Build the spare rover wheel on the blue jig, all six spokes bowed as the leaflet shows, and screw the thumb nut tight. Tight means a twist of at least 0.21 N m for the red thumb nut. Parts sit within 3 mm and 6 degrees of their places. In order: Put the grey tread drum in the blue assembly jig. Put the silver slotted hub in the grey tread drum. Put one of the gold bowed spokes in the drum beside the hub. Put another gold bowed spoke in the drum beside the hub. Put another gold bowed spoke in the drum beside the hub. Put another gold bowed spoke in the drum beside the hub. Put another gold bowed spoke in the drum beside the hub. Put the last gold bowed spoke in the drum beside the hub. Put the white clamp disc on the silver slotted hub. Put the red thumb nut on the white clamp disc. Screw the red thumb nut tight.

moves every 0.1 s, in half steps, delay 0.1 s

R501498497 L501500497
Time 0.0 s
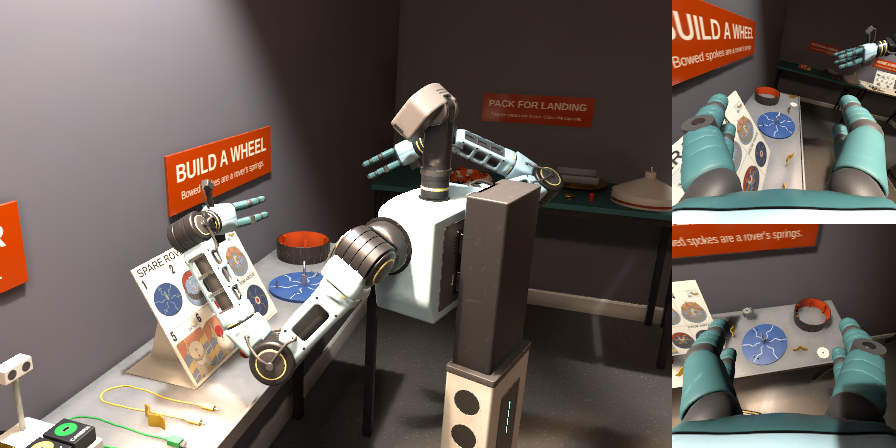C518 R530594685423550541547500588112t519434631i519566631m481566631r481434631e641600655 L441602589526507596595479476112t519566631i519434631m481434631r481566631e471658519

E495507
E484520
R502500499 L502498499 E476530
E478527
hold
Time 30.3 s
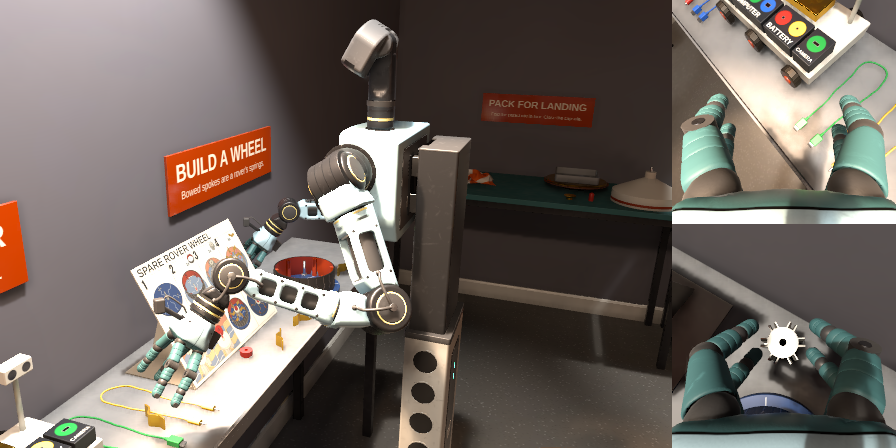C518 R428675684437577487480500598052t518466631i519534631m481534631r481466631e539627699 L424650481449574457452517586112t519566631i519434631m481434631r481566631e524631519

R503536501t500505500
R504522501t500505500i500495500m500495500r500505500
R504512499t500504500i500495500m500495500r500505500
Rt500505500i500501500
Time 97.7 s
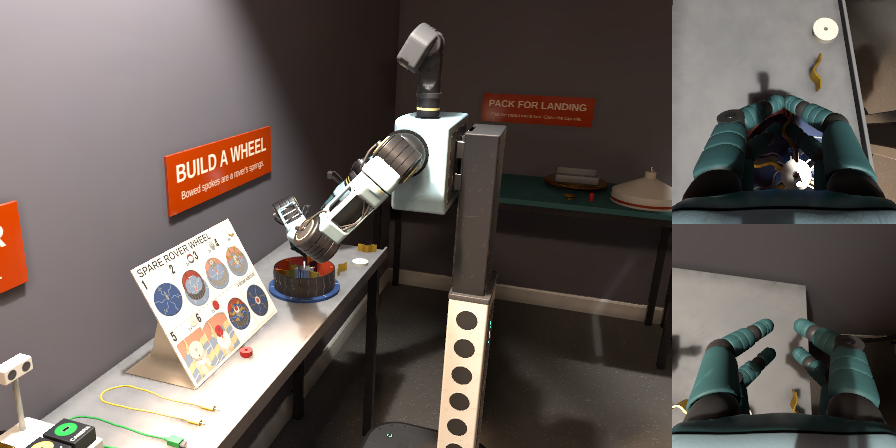C518 R493652768445574538533477592020t519482631i519518631m481518631r481482631e588585778 L478668703528578556591497459000t518506630i519493630m481492632r481509631e489623600

L500522494508500497500
L500524494506500498500
L501524496504500501500
L501520496
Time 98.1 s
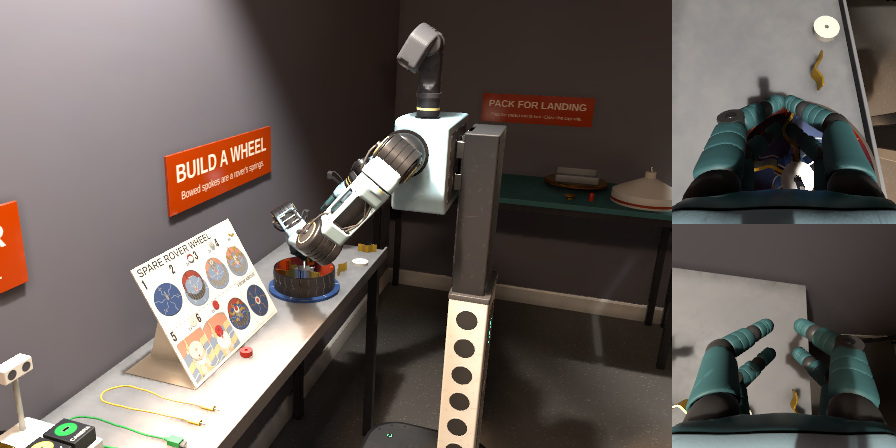C518 R493652768445574538533477592020t519482631i519518631m481518631r481482631e588585778 L478672703529576559591497459000t518506630i519493630m481492632r481509631e491625599

L501514497
hold
hold
hold
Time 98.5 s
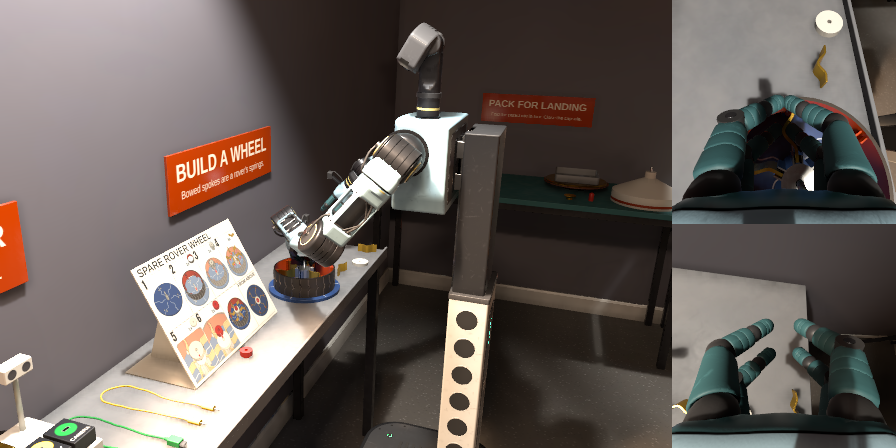C518 R493652768445574538533477592020t519482631i519518631m481518631r481482631e588585778 L478674703529575559591498459000t518506630i519493630m481492632r481509631e491625599

R519502500496496501500 Lt500499500i500502499m500504498r500495498
R540506501492492503500 Lt500504500i500497500m500499499r500501499
R576510505487484505500 Lt500509501i500491501m500492500r500507500
R601514505481478507500 L501496497t500511501i500489501m500490500r500508500
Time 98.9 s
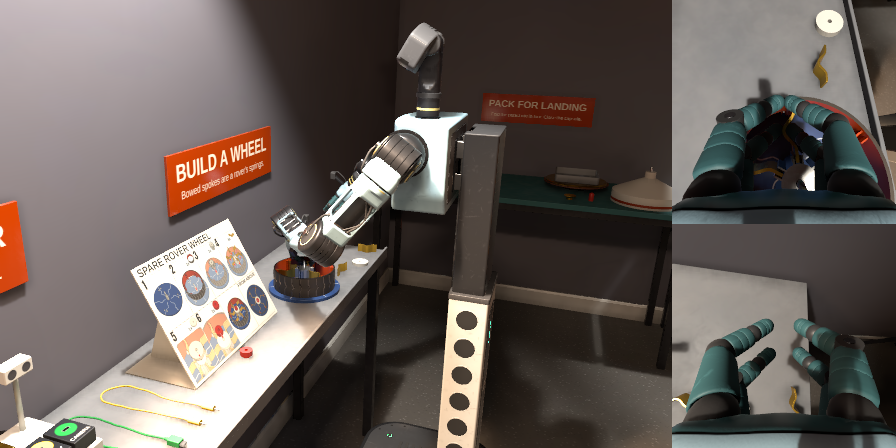C518 R496653768443575535531480593020t519482631i519518631m481518631r481482631e590581778 L478674703529575559591498459000t518508630i519492630m481491631r481510631e491625599

R616516506479474505500e567376472 L501486497r500508500
R618518505478474504500e585422457 L501474497r500504500
R608528506479478505500e598476453 L501460496
R593556505481482507500e585528459 L500438494498498501500
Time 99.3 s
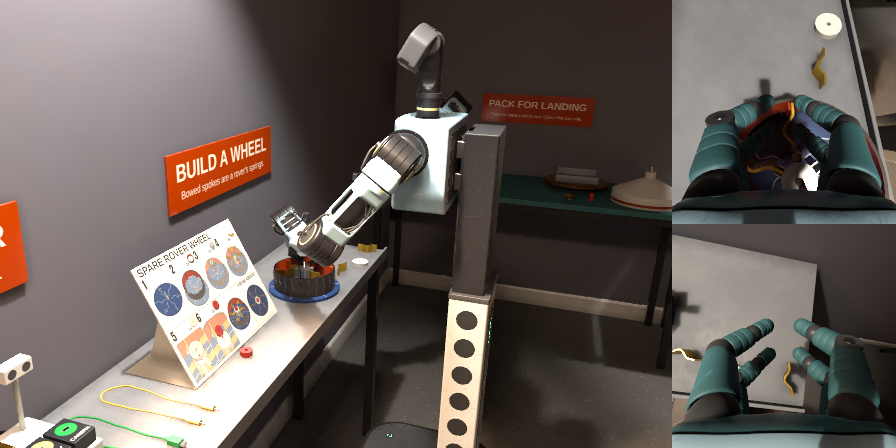C518 R514655769437575518517491598020t519482631i519518631m481518631r481482631e600561774 L478672703528575559591498459020t518518632i519482631m481482631r481518631e491625599

R568576501485486505500e562564472 L495426485498496505500t500504500i500496500m500496500r500504500
R539578497e536570487 L482432468494488513500
R517562494 L473452448490482519500
R506536494 L467468435487478524500
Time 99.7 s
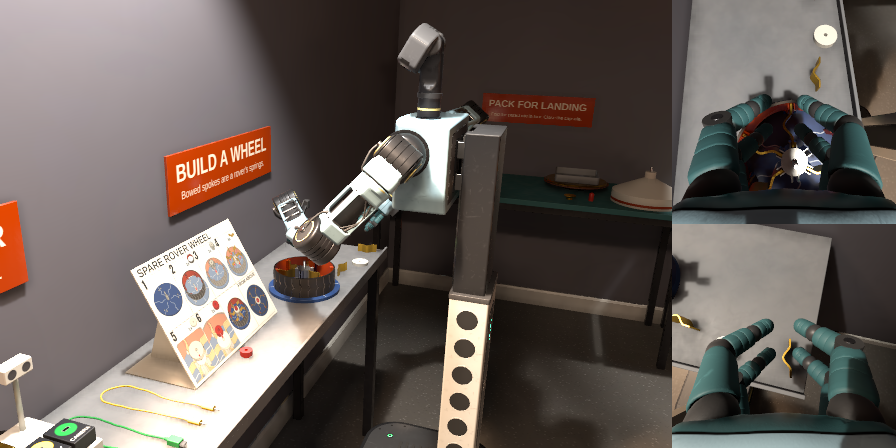C518 R525668770433574507510500599020t519482631i519518631m481518631r481482631e613571768 L475660698520579558593502464027t518522632i519479631m481479631r481521631e488622593

L467480429486476526500
L467484429488476527500
L468486428489474529500e502482440
R501498497 L467488429491474529500
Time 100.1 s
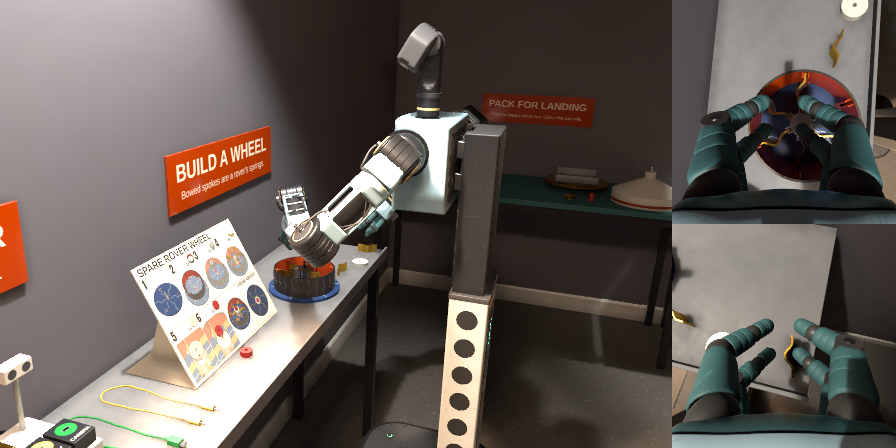C518 R525670770433574507510500599020t519482631i519518631m481518631r481482631e613572768 L470657688502584554596514476028t518522632i519478631m481478631r481522631e488620586

L467488429491474529500
L465488430493474528500
L466488427494474530500
L467488429494474532500
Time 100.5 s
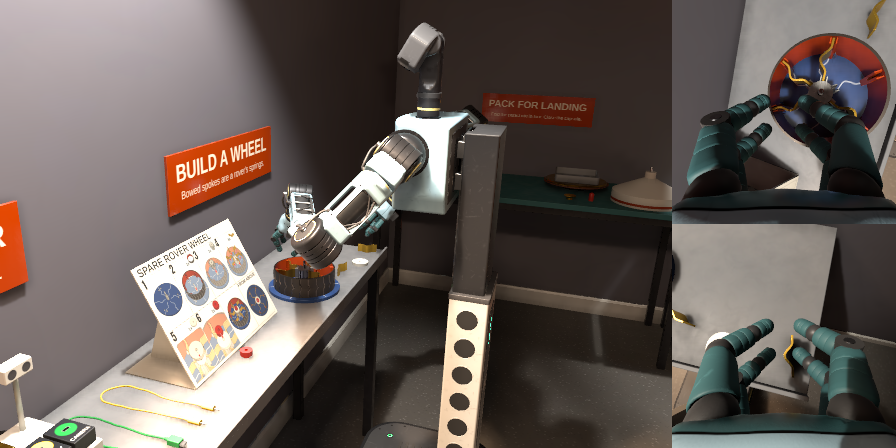C518 R525670770434574507510500599020t519482631i519518631m481518631r481482631e613572769 L463655676479585549595529490028t518522632i519478631m481478631r481522631e489617576

L467488429496474531500
L467488429496474531500
L468490433498476530500
L471492440499480526500
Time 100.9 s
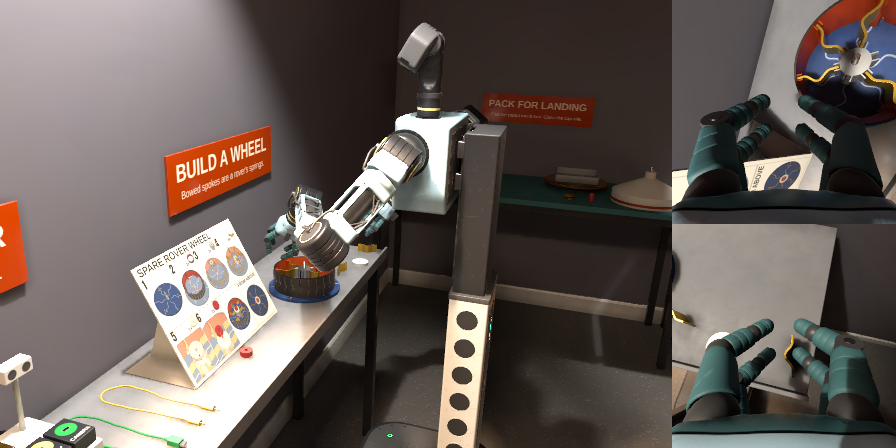C518 R525670770433574507510500599020t519482631i519518631m481518631r481482631e613572769 L457653664457580542589546503028t518522632i519478631m481478631r481522631e493615567

L478494455501484521500
L488496472500490513500
hold
hold
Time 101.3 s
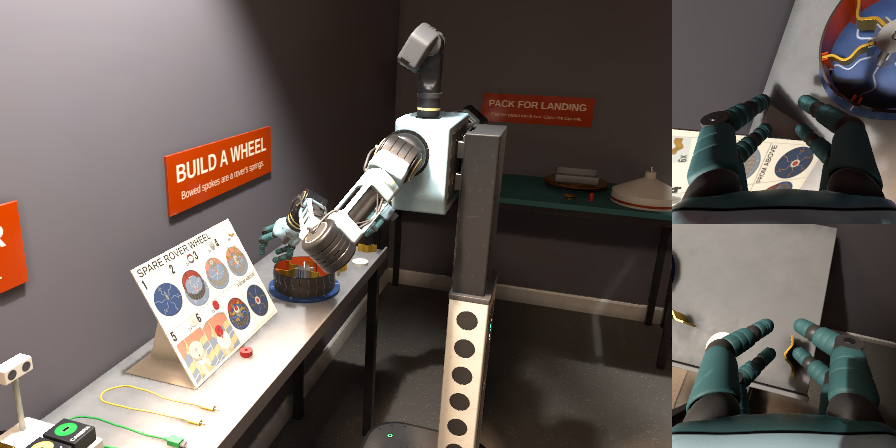C518 R525670770434574507510500599020t519482631i519518631m481518631r481482631e613572769 L453652657445574538583555511028t518522632i519478631m481478631r481522631e496613561

hold
R500514500500500494500
R501530502499500485500
R499552503498498477500
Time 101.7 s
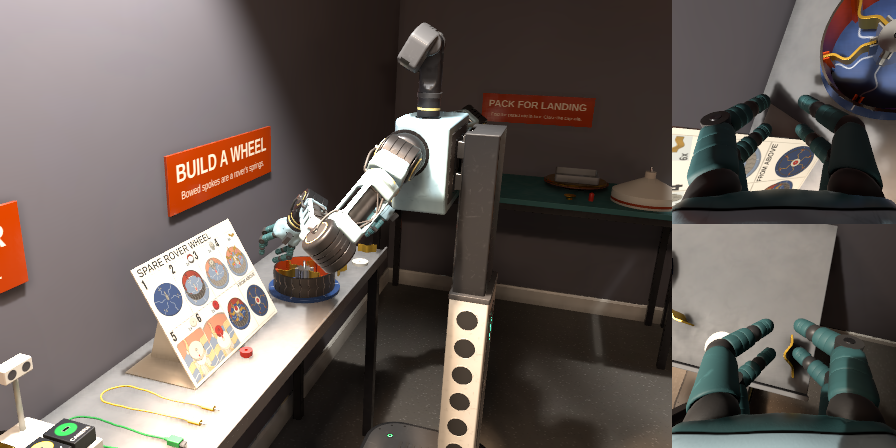C518 R525672770436576507510500599020t519482631i519518631m481518631r481482631e610572770 L453652657445574538582556511028t518522632i519478631m481478631r481522631e496613561

R496564501498498475500t500504501i500496501m500495500r500504501
R497562499497498480500
R499550498t500505500i500495500m500494500r500504500
R503530497t500506500i500494500m500494500r500506500
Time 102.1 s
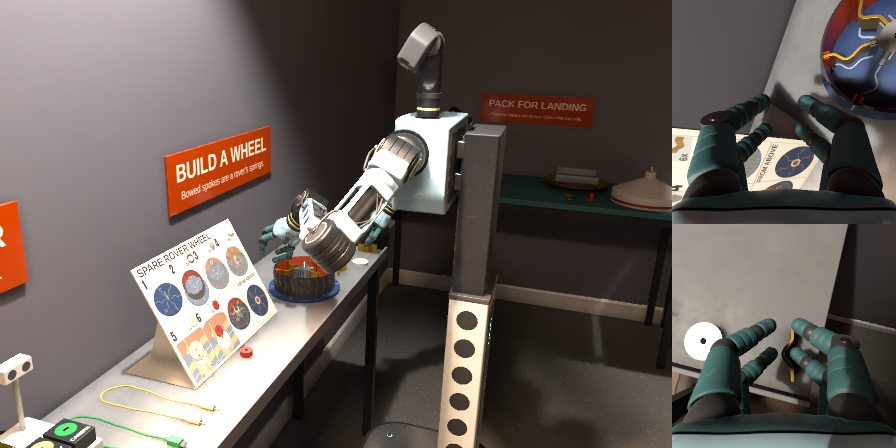C518 R524681770445583505509500600014t519485632i519515632m481514631r481485631e601574775 L453652657445574538582556511028t518522632i519478631m481478631r481522631e496613561

Rt500506500i500494500m500494500r500506500
Rt500506500i500494500m500494500r500505500
Rt500506500i500494500m500494500r500506500
Rt500503499i500496498m500495498r500505498
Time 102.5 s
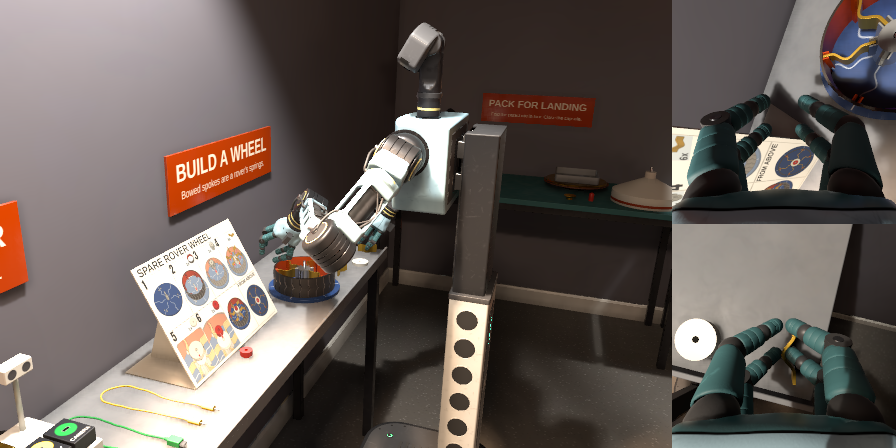C518 R525684770446584505509500600000t519492631i519509631m481509632r481490632e598576776 L453652657445574538582556511028t518522632i519478631m481478631r481522631e496613561

Rt500510495i500485492m500483491r500517491
Rt500512492i500480488m500479487r500522487
R500496500t500505497i500491495m500489494r500512494
R500484500t500499500i500499499m500496498r500504498
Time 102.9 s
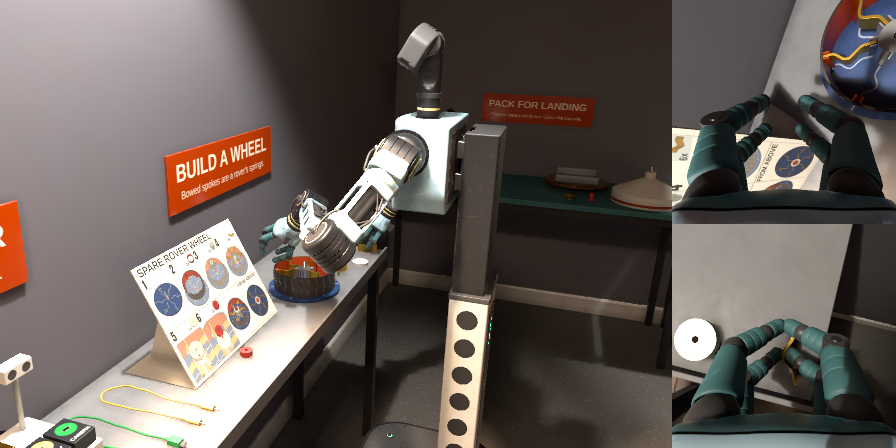C518 R525684770446584505509500600000t519495630i519506630m481507631r481492631e598576776 L453652657445574538582556511028t518522632i519478631m481478631r481522631e496613561

R502468499r500504498
R501450497
R501440497t500501499
R501440497
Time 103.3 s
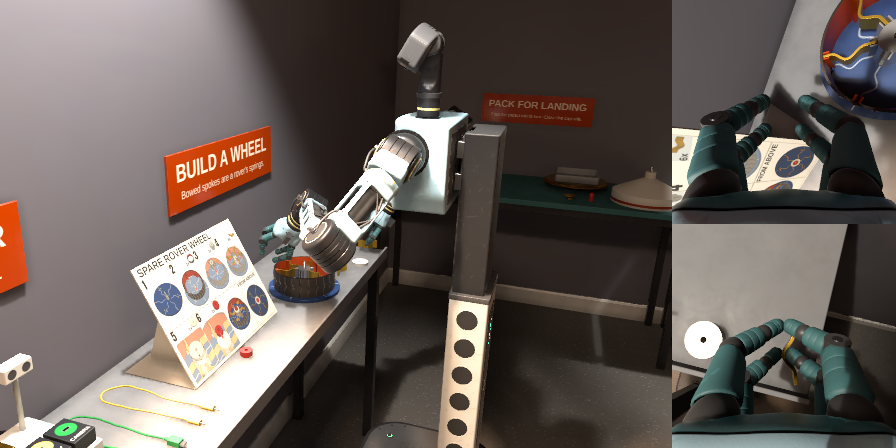C518 R525679770446584505509500600000t519493630i519507630m481508631r481491631e601574775 L453652657445574538582556511028t518522632i519478631m481478631r481522631e496613561

R501448497
R501466497
R499482498
hold
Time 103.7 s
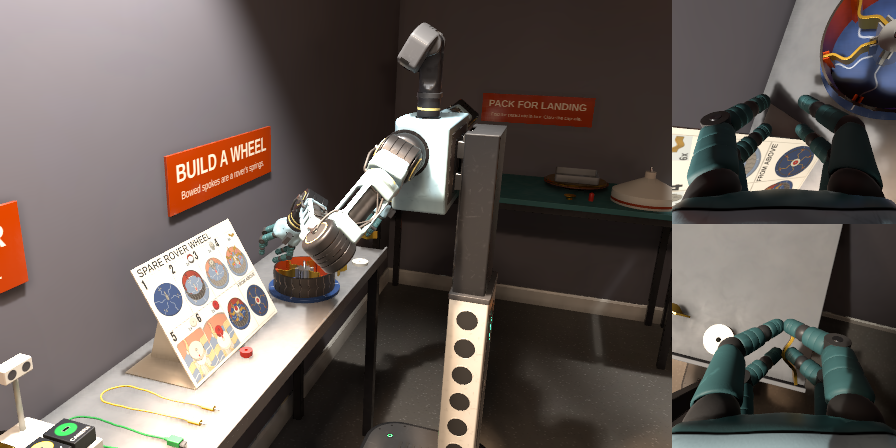C518 R525671770446584505509500600000t519493630i519507630m481508631r481491631e605568773 L453652657445574538582556511028t518522632i519478631m481478631r481522631e496613561

Rt500502500i500497499
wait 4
R501498497
R501498496
hold
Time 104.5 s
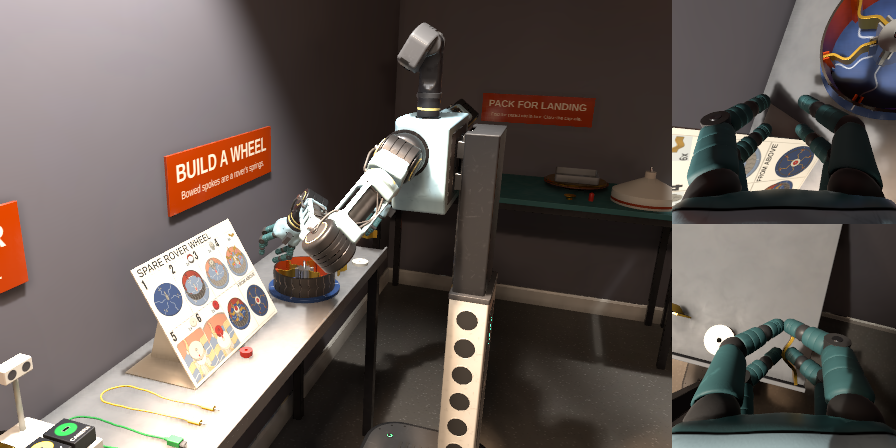C518 R525671770446584505509500600000t519493631i519507630m481508631r481491631e605567773 L453652657445574538582556511028t518522632i519478631m481478631r481522631e496613561

hold
hold
R501482497 L496498482500496500500
R501462496 L490498465497492499500e500480481
R495434485502498499500 L479500435496484499500e504466465
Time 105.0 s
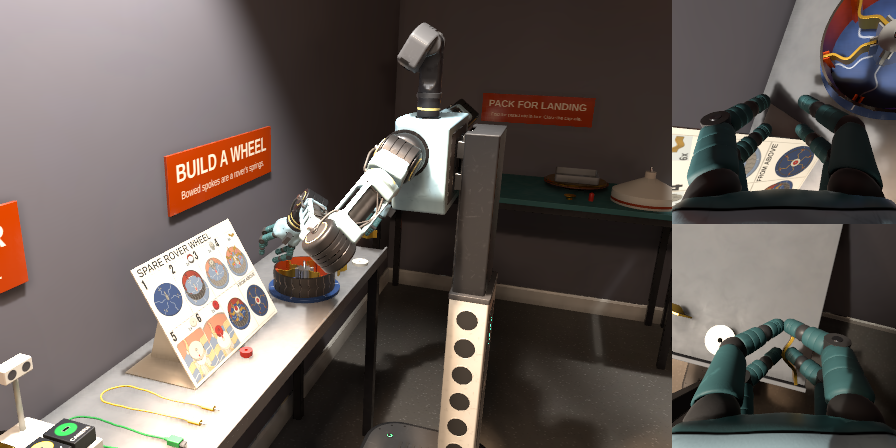C518 R525669770446584505509500600000t519493631i519507630m481508631r481491631e606566772 L452652656445574537582556511028t518522632i519478631m481478631r481522631e497612559

R487420469503492497500 L470500409494478500500
R469434437504480494500 L463500388494472500500
R455460410505468490500 L459498379494468500500
R444486390505462490500 L458498375494468500500
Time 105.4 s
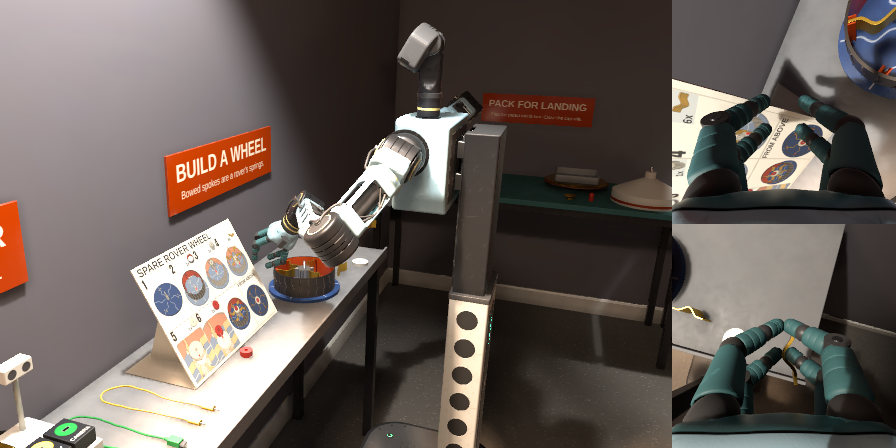C518 R522658764447585503503498600000t519493631i519507630m481508631r481491631e606561771 L447652641441576527581556520028t518522632i519478631m481478631r481522631e499603550

R441496387505458490500 L458500375494468502500
R441500387503458490500 L459500379493468505500
R442500385501458491500 L462498386494470506500
R442500385502458493500 L472498408496476506500
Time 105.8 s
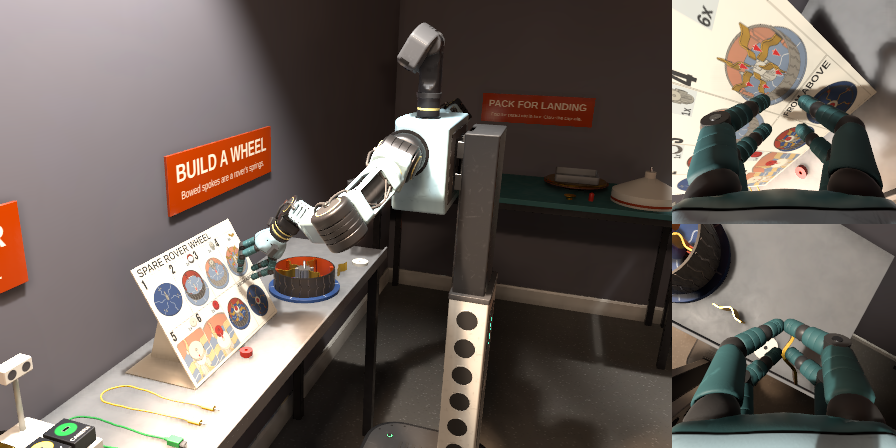C518 R513657747453588494481496598000t519493631i519507630m481508631r481491631e599569776 L440652622437576515576557531028t518522632i519478631m481478631r481522631e502594544

R442502385501458496500 L480498433497482503500
R441502387501458496500e400584506 L489498462
R443502386499458496500
R441500387499458498500
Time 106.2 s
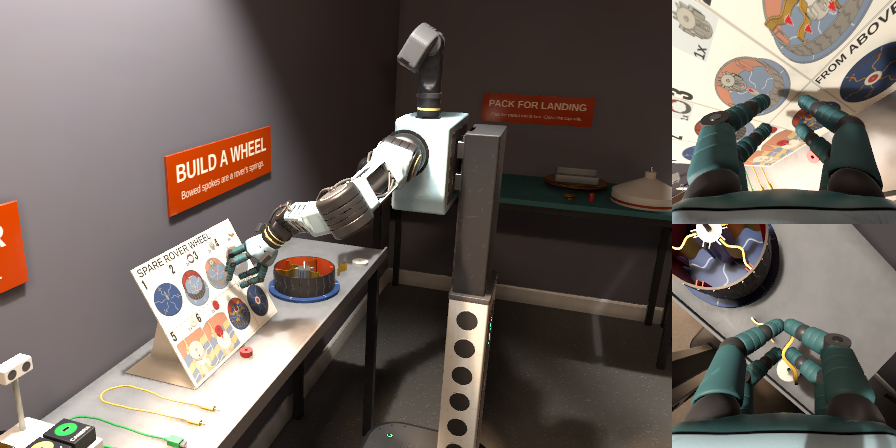C518 R503658727459590484458497591000t519493631i519507630m481508631r481491631e584584778 L436652609434575506570559539028t518522632i519478631m481478631r481522631e504586540

R443500386499456498500
R443500386498456501500 L502500499
R443502386498458501500
R443502386496458501500
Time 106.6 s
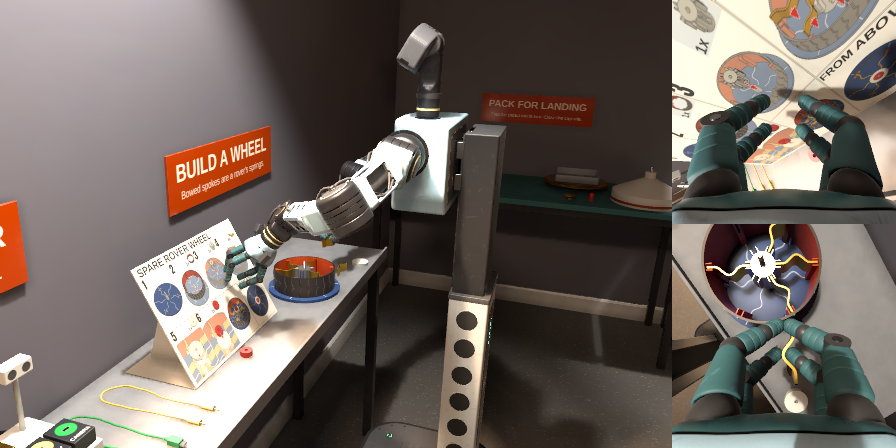C518 R492658708466591474436498577000t519493631i519507630m481508631r481491631e565596775 L436652608434575505570560539028t518522632i519478631m481478631r481522631e504586540

R443502386495458504500e395534444
R443500386493458505500
R444502388494458506500
R444502390492460507500
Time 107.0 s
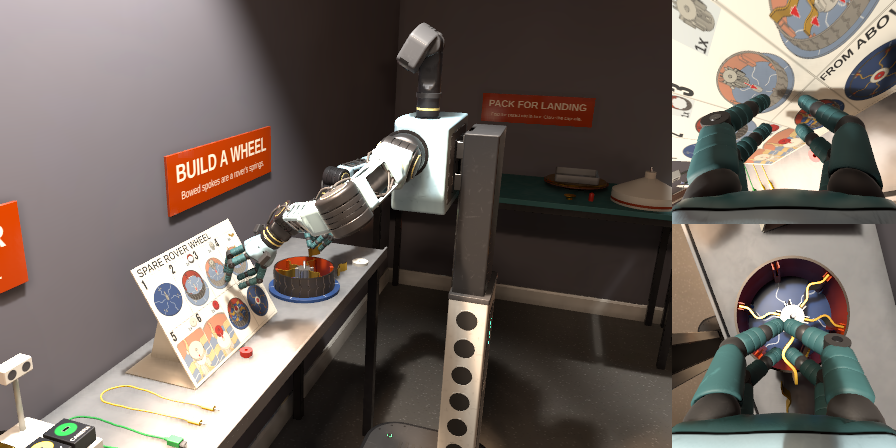C518 R482659688473590464419499558000t519493631i519507630m481508631r481491631e546603766 L435652608434575505570560539028t518522632i519478631m481478631r481522631e504586540

R448504400492464507500
R463516426494474506500
R479526459
R493524486497494503500
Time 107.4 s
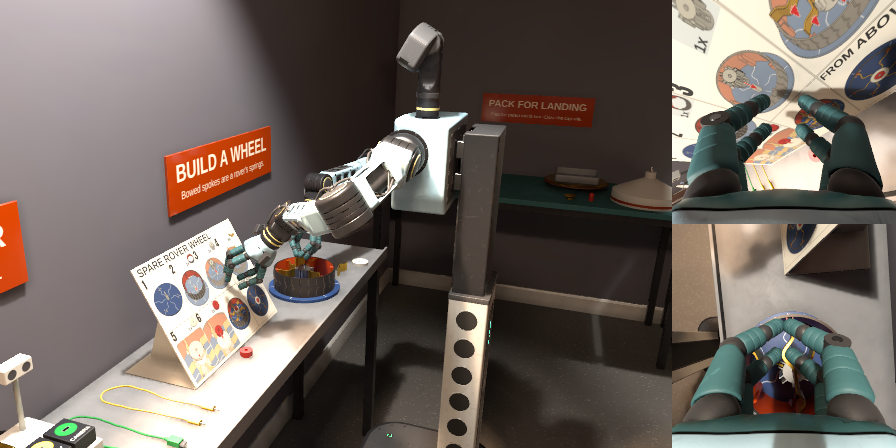C518 R473660670480587456408499539000t519493631i519507630m481508631r481491631e533607754 L435652608434575505570560539028t518522632i519478631m481478631r481522631e504586540

R500514500
hold
hold
hold
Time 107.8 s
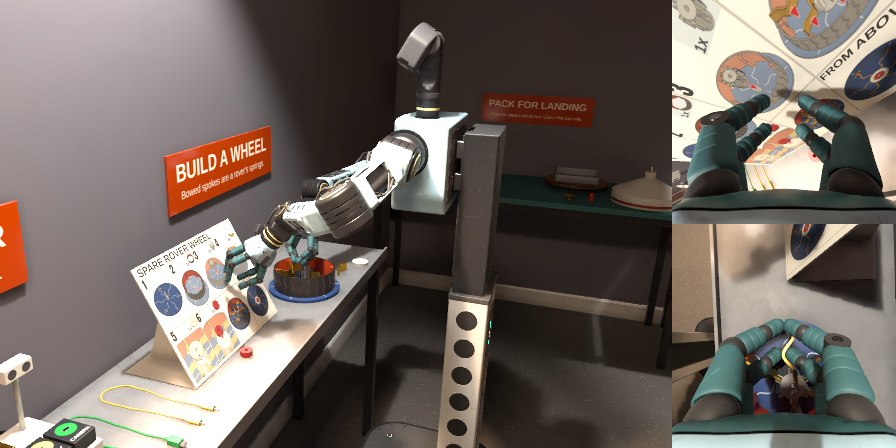C518 R472663668480587454407498537000t519493631i519507630m481508631r481491631e532608752 L436652608434575505570560539028t518522632i519478631m481478631r481522631e504586540

hold
hold
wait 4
R503498503 L503498503
hold
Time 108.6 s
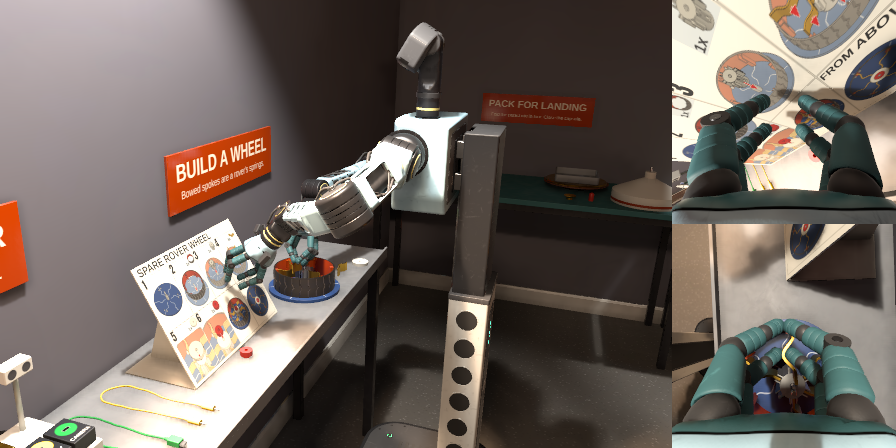C518 R472663668480587454407498537000t519493631i519507630m481508631r481491631e532608752 L435652608434575506570560539028t518522632i519478631m481478631r481522631e504586540

hold
L503498503
hold
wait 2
R503504501502502499500
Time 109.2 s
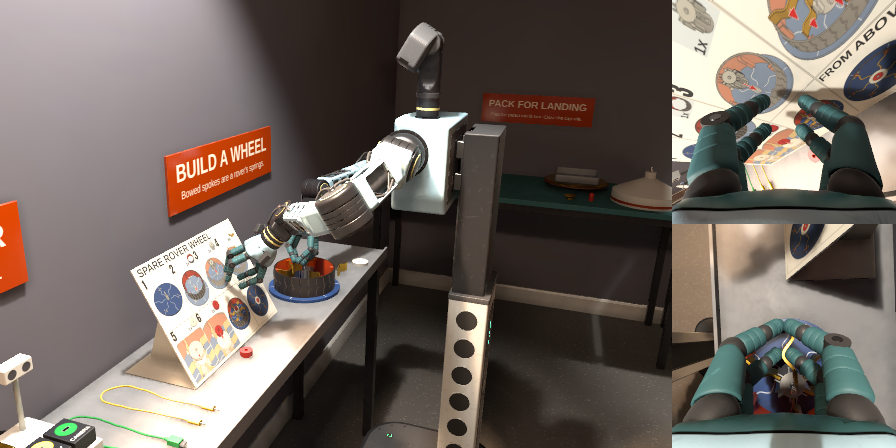C518 R472663669480587454407498537000t519493631i519507630m481508631r481491631e533608752 L436652608434575506570560539028t518522632i519478631m481478631r481522631e504586540

R502510499
R502514499
R503514501501502502500
R504512501
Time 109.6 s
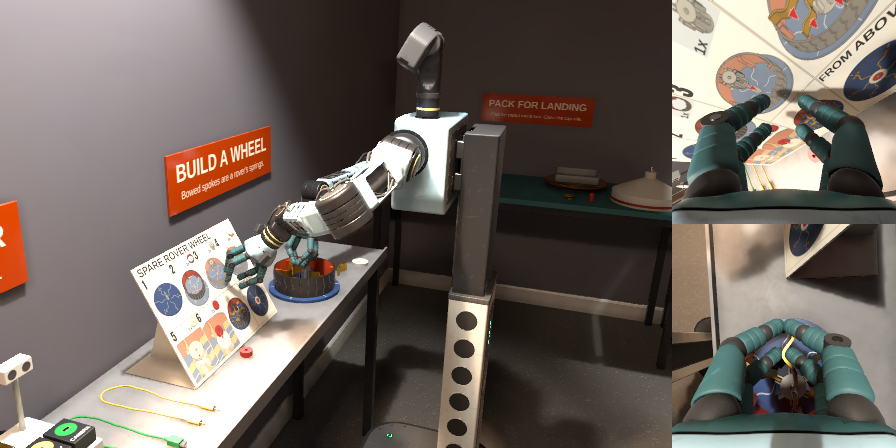C518 R472665669480587455407498538000t519493631i519507630m481508631r481491631e532609751 L436652608434575506570560539028t518522632i519478631m481478631r481522631e504586540

R504510501
R502510499
R501510497
R501510497
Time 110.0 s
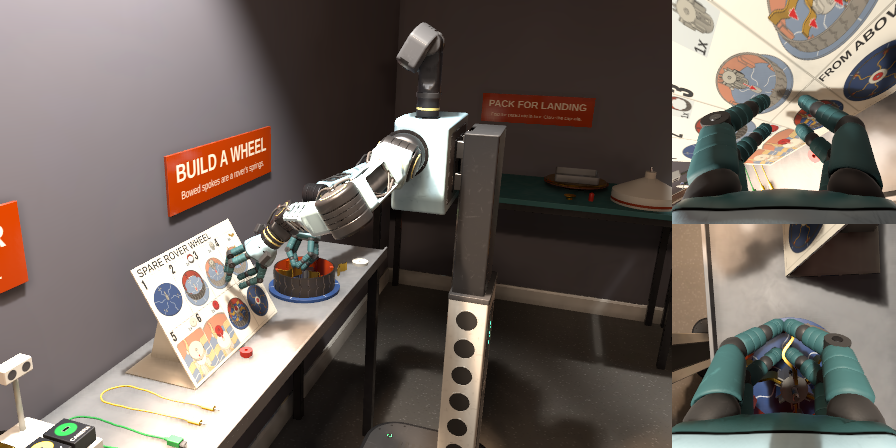C518 R472667668479587455408497538000t519493631i519507630m481508631r481491631e533610751 L436652608434575506570560539028t518522632i519478631m481478631r481522631e504586540

R502510499
R503512503496500501500e503500503
R504516505492500503500
R504520505491500503500
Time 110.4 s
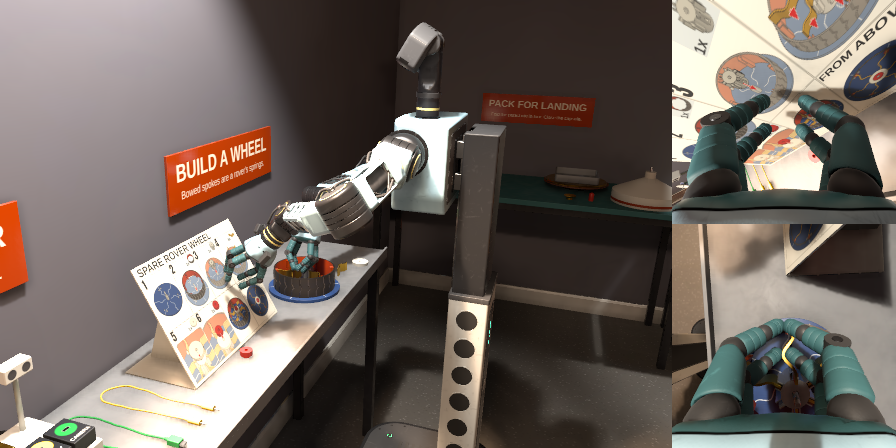C518 R472669668479587455408497538000t519493631i519507630m481508631r481491631e533610750 L436652608434575506570560539028t518522632i519478631m481478631r481522631e504586540

R504524505
R503524503496500501500
R503522503
R503514501
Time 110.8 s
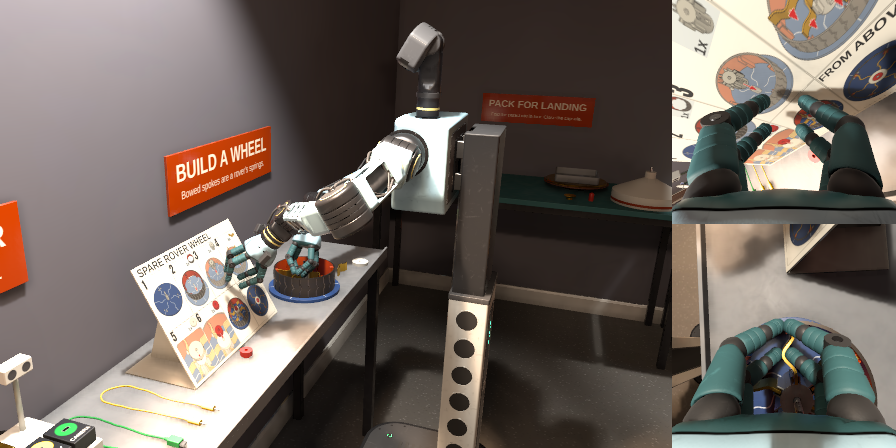C518 R472673669478585452408498538000t519493631i519507630m481508631r481491631e535612751 L436652608434575506570560539028t518522632i519478631m481478631r481522631e504586540

hold
hold
Rt500511494i500483491m500481490r500519490
Rt500504498i500492497m500490496r500510496
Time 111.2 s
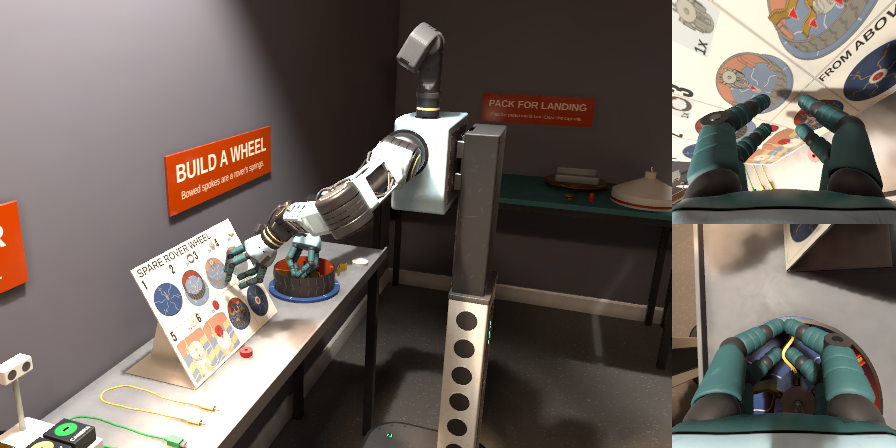C518 R472675669478584451408498538000t519494630i519507630m481508631r481491631e535612751 L436652608434575506570560539028t518522632i519478631m481478631r481522631e504586540

R503500501t500501499i500498499m500495498r500505498
hold
Rt500501500
Rt500501500i500498499
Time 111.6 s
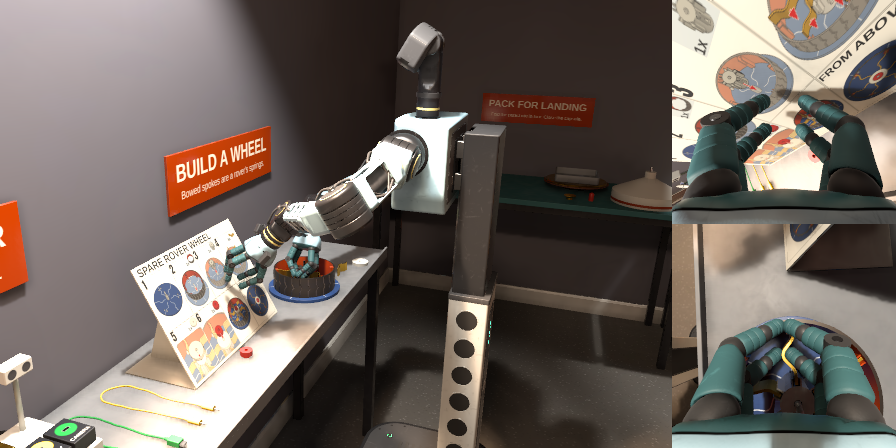C518 R472675669478584451408498538000t519494630i519507630m481508631r481491631e535612751 L436652608434575506570560539028t518522632i519478631m481478631r481522631e504586540

hold
hold
hold
hold
hold
Ri500497499
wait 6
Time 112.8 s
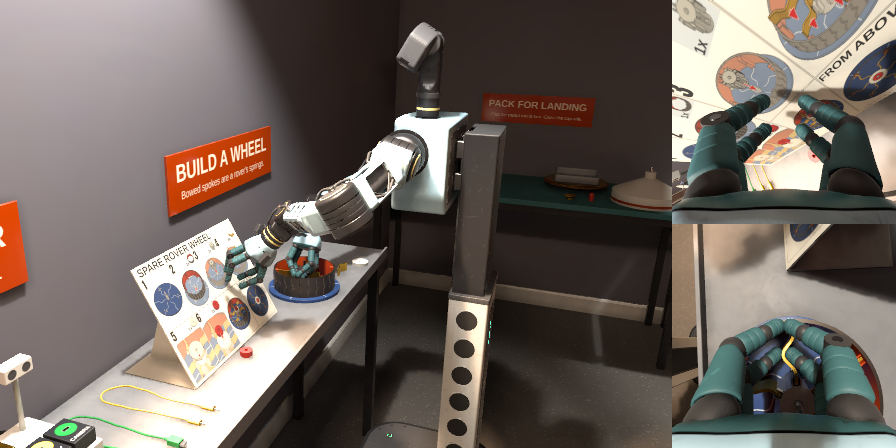C518 R472675669478584451408498538000t519494630i519507630m481508631r481491631e535612751 L436652608434575506570560539028t518522632i519478631m481478631r481522631e504586540

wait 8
Rm500496498r500505498
Rt500497500i500502500m500500499r500500499
Rt500491501i500508501m500506500r500494500
Rt500489501i500511501m500509500r500491500
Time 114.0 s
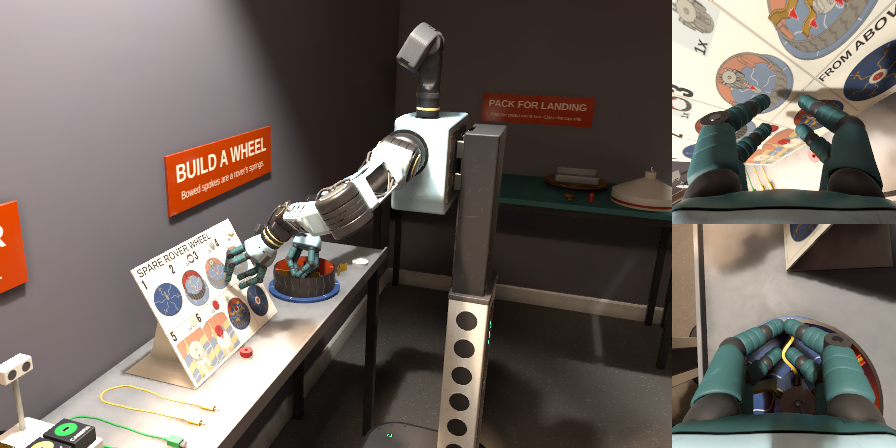C518 R472675669478584451408498538000t519493630i519507630m481509631r481491631e535612751 L436652608434575506570560539028t518522632i519478631m481478631r481522631e504586540

Rt500489501m500509500r500492500
Rt500490501m500505500
Rt500492501r500498500
Rt500492502
